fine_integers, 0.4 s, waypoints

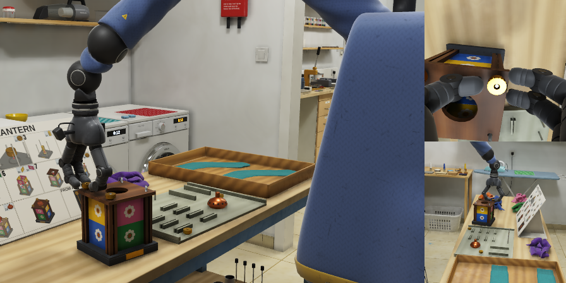R 707 176 155, 0 0 -100, 99 -12 0, 29, tips 0 -26 159, 15 25 160, -15 25 160. Camera -242 975 506, 58 -79 -19, -80 -59 2
70719,17554,15487,-23463,-20885,-9,2872,0,-2609,15867,1517,2501,15994,-1517,2525,16027

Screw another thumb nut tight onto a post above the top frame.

70843,17610,15588,-23568,-20742,-8,1615,0,-1909,15867,1517,2001,15994,-1517,1929,16025
